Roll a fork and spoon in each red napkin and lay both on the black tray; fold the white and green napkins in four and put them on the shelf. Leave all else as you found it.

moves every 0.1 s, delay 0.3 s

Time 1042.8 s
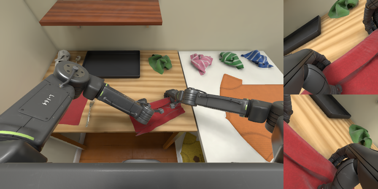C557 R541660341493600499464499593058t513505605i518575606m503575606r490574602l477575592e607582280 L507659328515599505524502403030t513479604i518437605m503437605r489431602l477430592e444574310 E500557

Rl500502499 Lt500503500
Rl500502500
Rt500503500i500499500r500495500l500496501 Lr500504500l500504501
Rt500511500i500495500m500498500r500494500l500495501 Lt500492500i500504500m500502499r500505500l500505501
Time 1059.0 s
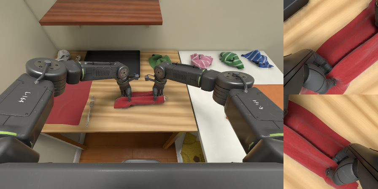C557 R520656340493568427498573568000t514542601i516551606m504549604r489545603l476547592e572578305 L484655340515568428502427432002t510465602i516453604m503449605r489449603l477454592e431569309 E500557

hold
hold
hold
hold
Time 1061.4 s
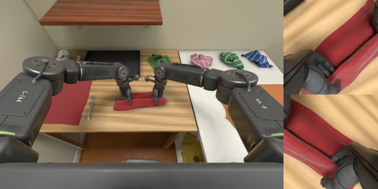C557 R521654337494567426498574567023t513522604i517558606m503558606r489558602l477559592e574577305 L484654337515566427502426433026t513480605i518442605m503442605r489441602l477440592e429568309 E500557

R500494508502500500500t500498500i500501500m500502500r500502500 L500494508502500500500t500501500i500499500m500499500r500499500l500499500
R500493510503500500500t500497500i500503500m500504500r500503500l500503500 L500493510503500500500t500503500i500497500m500497500r500498500l500497500
R500493511504500500500 L500492511503500500500m500499500l500499500
R500492510504500500500t500498500i500502500m500502500r500502500l500502499 L500492510504500500500t500503500i500497500m500498500r500498500l500498500
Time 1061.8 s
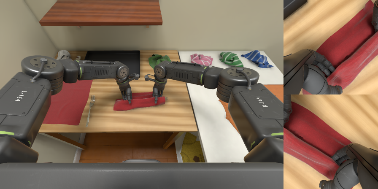C557 R521653338495567426498574567032t512517604i517562606m503562605r489562602l477564592e574575306 L484653338515567427501426432033t513483605i518438605m503438605r489437602l477436592e429567309 E500557

R500492509505500500500t500498500i500502500r500502500l500502499 L500492509505500500500
R500491507506500500500t500497500i500503500m500502500r500503500l500503500 L500491507506500500500t500503500i500497500m500497500r500497500l500497500
R500490506508500501500m500501500 L500491506508500500500i500498500
R500489504510500501500t500495500i500504500m500504500r500504500l501502500 L500489504511500500500t500505500i500496500m500495500r500495500l500495500
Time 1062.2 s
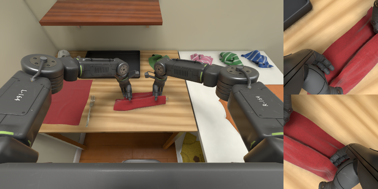C557 R521651342494570429498571570039t512514604i518565606m503566605r489565602l477567592e573574307 L484650342515569430501429430038t513486605i518435605m503436605r489435602l477433592e430566309 E500557

R500487503513500501500t500498500i500502500m500502500r500502500l500502500 L500488504513500501500t500502500i500499500m500498500r500498500l500498500
R500487502515500500500t500494500i500506500m500506500r500506500l500506500 L500487502515500501500t500506500i500494500m500494500r500494500l501497500e490480500
R500487501516500500500t500498500i500502500m500502500r500502500l500503500 L500486502516500500500t500502500i500498500m500498500r500498500e492479501
R500487501516500501500t500493500i500506500m500506500r500507500l500505499e515488498 L500487501516500500500t500507500i500493500m500493500r500493500l501496499
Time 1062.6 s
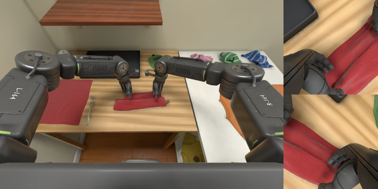C557 R521647345494577436497564577046t512510604i518569606m503569605r489569602l477570592e577570306 L484647345515577438501437422046t512490605i518431606m503431605r489431602l476429592e427561309 E500557

R499488501515500501500t501497500i500502500m500502500r500502500l500501500 L500488501515500500500t500503500i500497500m500497500r500497500l500499500
R500490500512500501500t501494500i500506500m500505500r500506500l500504499 L500490501512500500500t500506500i500494500m500494500r500494500l500496499
R500492500510500501500l500503499 L500492501510500500500l500496499
Rt500497500m500503500 Ll500496499
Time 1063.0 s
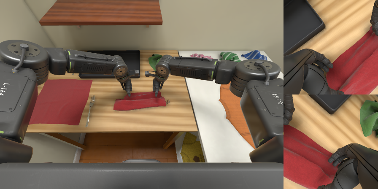C557 R521644347494586450497550587053t512507605i518573606m503573605r489573602l477575592e582567306 L484643347514586451502451413053t512493605i518428606m503428605r489427602l477426592e424555309 E500557

R500497500503500500500
R500499499
hold
hold
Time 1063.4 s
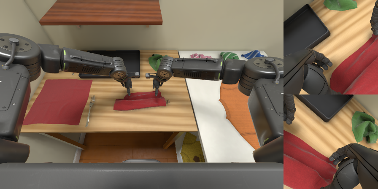C557 R520641348493592462497538592064t513501605i518578606m503577605r489578603l476579590e585565305 L484641348514592463502462407064t512499605i518422606m503422605r489422602l477422590e422552309 E500557

R508501499503500500500t500499500i500501500m500502500r500501500l500501500 L499501495503500500500t500502500i500498500m500498500r500499500l500497499
R516502500506499500500t500497500i500503500m500503500r500503500l500503499 L499503491506499500500t500504500i500496500m500496500r500496500l499495498
R526504501509498500500m500503500 L499506486509499500500
R533504502511498499500t500497500i500502500m500503500r500503500l500503499 L499508483511498500500t500503500i500497500m500497500r500496500
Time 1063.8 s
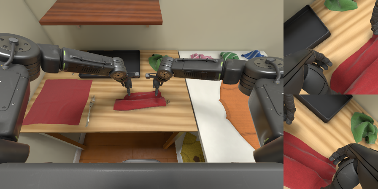C557 R521641348493592462497537593065t513501605i518578606m503578605r489579602l476579590e585565305 L484641348514592463502463407065t512499605i518422606m503422605r489421602l477422591e422552309 E500557

R537505503513498499500t500497500i500502500m500503500r500503500l500502499 L499509481512498501500t500504500i500497500m500496500r500496500l500497499
R539506503514498499500t500497500i500503500m500503500r500503500l500502499e528500481 L499510481513498501500i500497500
R537508502513497500500t500497500m500503500r500503500l500502499 L499511481513498500500t500504499i500497499m500496499r501496500l500497498
R534509502512497500500i500502500m500503500l500503499 L499511482513498500500i500497499m500497500l500497498
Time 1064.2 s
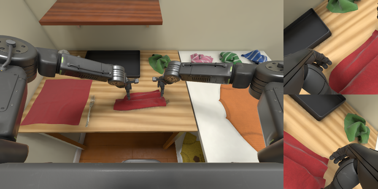C557 R531642349494597475495525597073t513497605i518582606m503582605r489583603l476582589e594565300 L483643343514596476504475403076t512505605i518416606m503417606r489416602l476417588e419553308 E500557

R527509501511498500500 L498512484511498500500m500497500r500497500
R519509500509499500500t500499500 L498511487509499500500e499515497
R510510499507500500500 L499512490507499500500
R504511499505500500500 L499513492505500500500
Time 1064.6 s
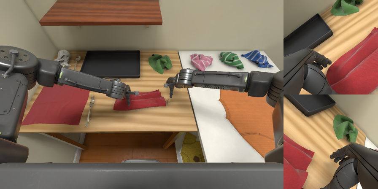C557 R543646351495599489492510599079t513494604i518585605m503585606r489585603l476585588e603566293 L483648338514599491506490401081t512508604i518415606m503412605r490412602l477416588e416560306 E500557

R500512499 L499515493503500500500
R499513499503500500500 L498515495503500500500
R498513499 L499514495l499497498
R498514498502500500500 L499514495502500500500
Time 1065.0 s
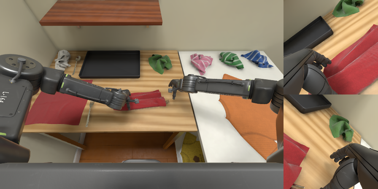C557 R546650351495600496492503600080t513493604i518585605m503586606r489585603l476585587e605569290 L482653335514599498507497400081t512509604i518414605m503412605r489411602l477416588e416565305 E500557

R498512499502500500500 L499512496e499515495
R499509499 L499510497501500500500e497515494
R499505499 L499505498501500500500
hold
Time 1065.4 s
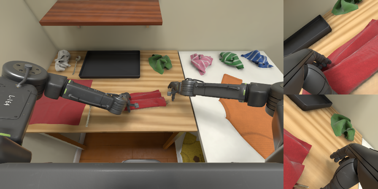C557 R546654351495600498491501600080t512493604i518585605m503586606r489585603l476585587e604572290 L482657334514599500507499400081t512509604i518414605m503412605r489411602l477416588e417568304 E500557

L499500499
hold
hold
hold
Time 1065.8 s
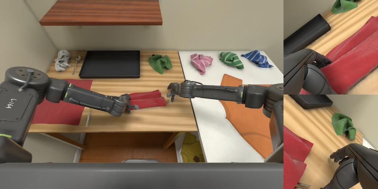C557 R545656351495600499491500600080t512493604i518585605m503586606r489585603l476585587e603574290 L482659334514599501507500400081t512509604i518414605m503412605r489411602l477416588e416572303 E500557

hold
hold
R499499499
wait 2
R498499499 L500500499
R497498499
R495498500 L500501500
R495498500
R494499499
R493499498 L499500499
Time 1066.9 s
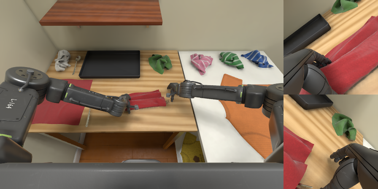C557 R545656351495600499491500600080t512493604i518585605m503586606r489585603l476585587e603574290 L482659334514599501507500400081t512509604i518414605m503412605r489411602l477416588e416572303 E500557

R492499498e495499505
R492499498
R492499498
R491499497
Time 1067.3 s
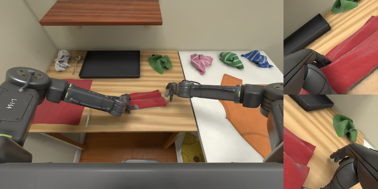C557 R543656351495600499491500600080t512493604i518585605m503586606r489585603l476585587e602574291 L482659334514599501507500400081t512509604i518414605m503412605r489411602l477416588e416572303 E500557

R491499497
R491500497
R492500497
R493500498
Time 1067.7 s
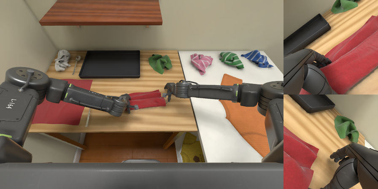C557 R540656351495600499491500600080t512493604i518585605m503586606r489585603l476585587e600574292 L482659334514599501507500400081t512509604i518414605m503412605r489411602l477416588e416572303 E500557

R494500498 Lm501501500
R495500498
hold
hold
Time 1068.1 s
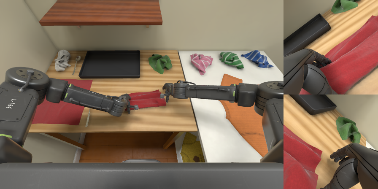C557 R537656350495600499491500600080t512493604i518585605m503586606r489585603l476585587e599575293 L482659334514599501507500400081t512509604i518414605m503412605r489411602l477416588e416572303 E500557

Lm499500500
hold
hold
Rt501501500
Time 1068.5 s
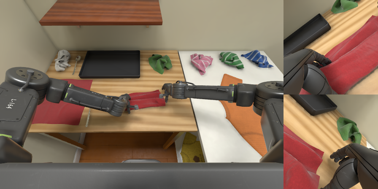C557 R536656350495600499491500600080t512493604i518585605m503586606r489585603l476585587e598576293 L482659334514599501507500400081t512509604i518414605m504412605r489411602l477416588e416572303 E500557

R500496499
R501490498
R502486497
R503484497t500499500
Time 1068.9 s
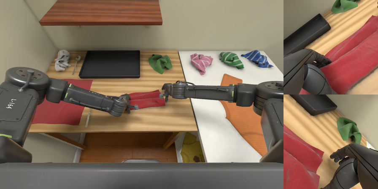C557 R536656350495600499491500600079t512493604i518585605m503586606r489585603l476585587e598576293 L482659334514599501507500400081t512509604i518414605m503412605r489411602l477416588e416572303 E500557

R499486495501500500500t500502501i500501500r500498500l500498501 L500499499502500500500i500498499r500501500
R494490493502500501500t500501500i500499500m500499500r501500500l500499500 L500498498504500501500
R484495488503500501500t500503500i500497500m500497500r500498500l500499501 L500497497507500501500t501499500i500499500m500502500r500502500l500498499
R476497485504500502500t500507501i500499500m500499500e492507503 L500496496509500501500
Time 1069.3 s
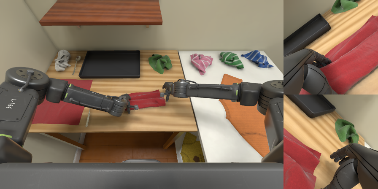C557 R537651350495600500491500600080t513493604i518586605m503586606r489585603l476585587e601573292 L482659334514599501507500400081t512509604i518414605m503412605r489411602l477416588e416572303 E500557

R471498482505500502500t500501500i500503499m500499500r500499500l500498501e488510505 L500496496510500501500t500499501i500499500r500502500l500499499
R470499482506500502500i500502499m500498500r500498500l500498501 L500496496509500500500
R472501483506500501500i500502499 L500497497507500500500
R475503485506500501500i500502499
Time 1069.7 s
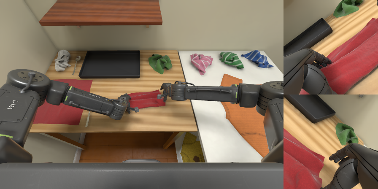C557 R530650345493600504491495600071t513499605i518580607m503584606r489583603l476583588e599575293 L482658334513599510507510401081t513508604i518414605m503414605r489413602l477415587e416574302 E500557

R479507486505500501500
R484510489504500501500i500504498
R489512492503500500500t500503501i500506499m500499500
R494512495t500515501i500501500m500496500
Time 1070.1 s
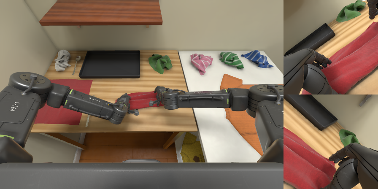C557 R522650341492599510492489599071t513497605i517579607m503582605r489582603l476582589e596579294 L482658334513598516507516401081t512507604i518415606m503414605r489414602l477417588e416576301 E500557

R497510498t500500499i500502499m500499500
R500510499i500500499m500501500
R501508499t500492499i500501499
R501507499e497501501
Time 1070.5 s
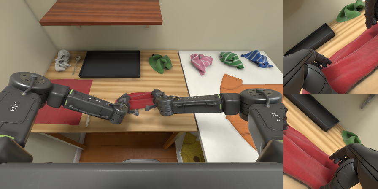C557 R518655339492599513492486599063t513505606i517581607m503580605r489582603l476582589e592585293 L482658333513598516507516401081t512507604i518415606m503414605r489414602l477417588e416576301 E500557

R500505499i500504498
Ri500504498
Rt500511501i500503499m500497500l500502499
Rt501523501i500496501m500494500l500501499
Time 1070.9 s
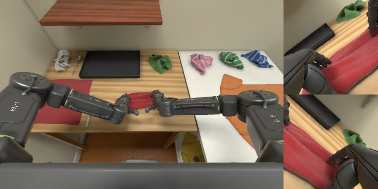C557 R519658339492599513492486599070t513497605i517579607m503582605r489582603l476582589e591586293 L482658334513598516507516401081t512507604i518415606m503414605r489414602l477417588e416576301 E500557

Rt500498500i501506499m500501500
Ri501505498m500503500l500499500
Ri500505498
Ri500502499
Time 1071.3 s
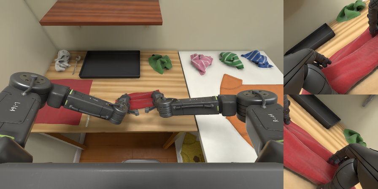C557 R518658339492599513492486599054t513511606i517577607m503578606r489582603l476583588e591586293 L482658333513598516507516401081t512507604i518415606m503414605r489414602l477417588e416576301 E500557

Rt500498499i500503498l500500501
Rt500501499i500503498m500499499r500499500l500499501 Lt500499500r500501500l499498499
Rt500502501i500506499m500499500 L500500499t500492502i500501500m500502500
Rt500512501i500501500m500496500 Lt500499500i500499499m500501500
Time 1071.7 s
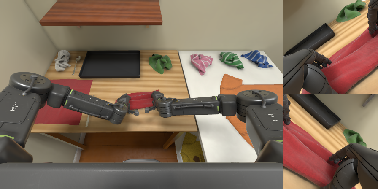C557 R518658339492599513492486599070t513497605i517579607m503582605r489582603l476583588e591586293 L482658333513598516507516401081t512507604i518415606m503414605r489414602l477417588e416576301 E500557

Rt500500499i500504498m500499500 Lt500495501i499500500m500501500
Rt500498499i500500499 Lt500485502i500504501m500504501
Ri500501499 Lt500502499i500496499m500501500
Rt500499500i500502499m500499500r500498500l500499501 Lt500504499i500500499m500502500r500503500l499500500
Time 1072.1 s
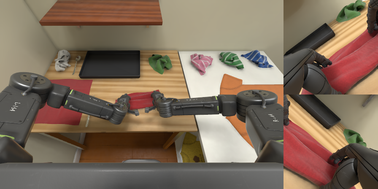C557 R518658339492599513492486599063t513504606i517582606m503579605r489581603l476582589e591586293 L482658333513598516507516401075t513503605i517417606m503415605r489415602l477417588e416576301 E500557

Ri500503498 Li500499499
Ri500503498 Lm501500500l500501500
Rt500504500i500505498m500498500 Lt500492501i500501501m500503500r500504500l500502501
Rt500500499i501507498m500499500 Lt500501500i500498500m500501500r500500499l500498499
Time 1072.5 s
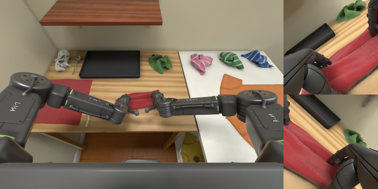C557 R518658339492599513492486599067t513499605i517579607m503579605r489580602l476581590e591586293 L482658333513598516507516401073t512503605i517418606m503417605r489417602l476418589e416576301 E500557

Ri501503498 Lt500496501i500503500m500501500r500499500
Rt500498500i500502499m500501500 Lt501487501i500509501m500503500
Ri500501499 Lt501474500i500513501m500506500
Ri500503498 Lt501473498i500511500m500507500
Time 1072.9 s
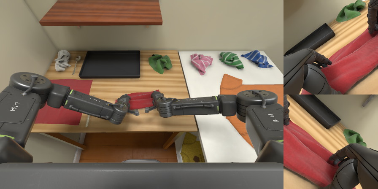C557 R518658339492599513492486599066t513501604i518581607m503578605r489579602l476579590e591586293 L482658333513598516507516401070t512501605i517418607m503419605r489418602l477419589e416576301 E500557

Ri500504498 Lt501483498i500506499r500506500l500503501
Rt500502500i500506498m500499500 Lt501486494i500512495m500515499r500510500l500507503
Rt500514500i500501500m500496500 Lt500487494i500517494m500523498r500514500l500511502
Rt499500500i500507498m501500500 Lt500494497i501512495m500519499r500515500l500513501
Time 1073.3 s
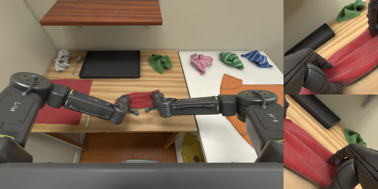C557 R518658339492599513492486599066t513500605i517579607m503579605r489579602l476579590e591586293 L482658333513598516507516401031t514474605i517436609m503426605r489419602l477419590e416576301 E500557

Ri500502498m500501500 Lt499502501i501503499r500517500l500516500
Rt500495499i500497498m500499500r500497500l500499501 Lt499504501i500499500m500501500r500511500
R500500499t501504500i500499500r500498500 L500500499t499513503i500490502m500491502r500499501l499499501
Rt501515500m500496500 Lt499525503i500478502m500479502r500486501l500484499
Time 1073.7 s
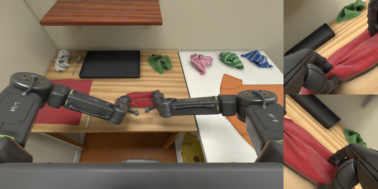C557 R518658339492599513492486599064t512503605i517582606m504578605r489579602l476579590e591586293 L482658333513598516507516401008t514468602i518448604m503447604r489437603l477436592e416576301 E500557

Rt500499500i501502499m500499500r500499500 L500500499t500529501i500475500m500476500r500480500l499480498
Rt500496500i500499499m500501500 Lt500521500m500483499l501487497
Lr500491499
Ri500497500m500501500 Ll501498499
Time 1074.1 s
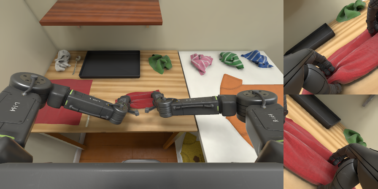C557 R518658339492599513492486599055t513510605i517581606m503575605r489577602l476578591e591586293 L482658333513598516507516401049t513490605i518429607m503429606r489429604l476426592e416576301 E500557

Ri500497500 Li500499500l500498499
Rt500502500i500496500m500497500r500497500l500497501 Lt500497500i500503500m500503500r500503499l500501501
Ri500496500 Lt500494501i500505501m500502500
Rt500504500i500499500m500498500 L500500499t500501500i500502500m500501500r500500499
Rt500499500l500498501 Lt500498500i500503500m500501500r500501500
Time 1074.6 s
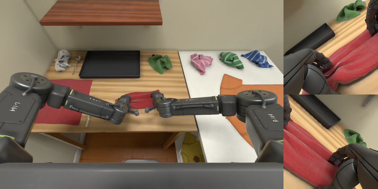C557 R518658339492599513492486599061t513503605i517578606m503576605r489577602l476578591e591586293 L482658333513598516507516401067t513501605i517421605m503421605r489420603l477421590e416576301 E500557

Rt500503500i500496500m500497500r500497500l500497500 Lt500489500i500506500m500503500r500504500l500503501
R500500499 Lt500499499i500503500m500504500
Rm500497500 L500500499t500499499
Rt500506500i500497500m500498500r500495500l500496500 Lt500495500i500506500m500504500r500506500l500506500
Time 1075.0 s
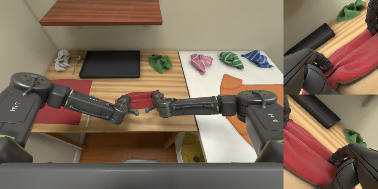C557 R518658339492599513492486599056t513505605i517575606m503574605r489574602l476575592e591586293 L482658333513598516507516401061t513498605i517425605m503423605r489423602l477422591e416576301 E500557

Rt500499500i500499500m500499500r500499500l500499500 Lt500501500i500499500m500501500r500500501l500501500
Rt500506500i500496500m500498500r500496500l500497500 Lt500501500r500499500l500499500
Rt501517497i500490499m500494499r500495500l500496500 Lt500501500i501500500m500501500r500502500l500501500
Rt502528494i500485498m500491499 Lt500492500i500506500m500502500r500507500l500507500
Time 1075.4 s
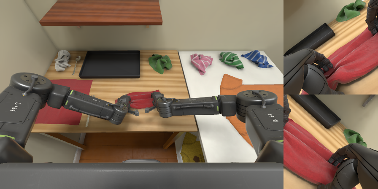C557 R518658339492599513492486599047t513510605i517570605m503570605r490569602l477570592e591586293 L482658333513598516507516401050t513491605i517431605m503428605r489429602l477428592e416576301 E500557

R500500499t502527492i500484497m500489498r500493500l500494500 Lt500499500i500501500m500501500r500501500l500504500
Rt501512497i500491498m500492499r500492500l500492500 Lt500497500i500502500m500502500r500502500
Rt500501500i500497500m500495500 L499500499t501489498i500507499m500506499r500505500l500504500
Rt499492503i500502501m500500501r500498500l500498500 Lt500497500i500503500m500504500r500503500l500501500
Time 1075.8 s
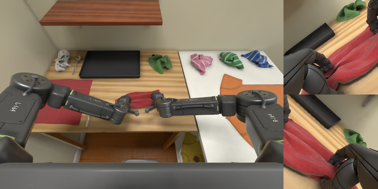C557 R518658339492599513492486599019t514529602i517558604m504563604r490564603l476566592e591586293 L482658333513598516507516401047t513490605i518432606m503429605r489432602l477431592e416576301 E500557

Rt498485504i500507502m500504502r500504500l500504500 Lt500495499i500503500r500505500l500504500
R500500499t498482503i500509501m500506501r500506500l501506500 L500500500t499504500i500498500m500501500r500499500l500499500
Rt499487502i500507501
hold
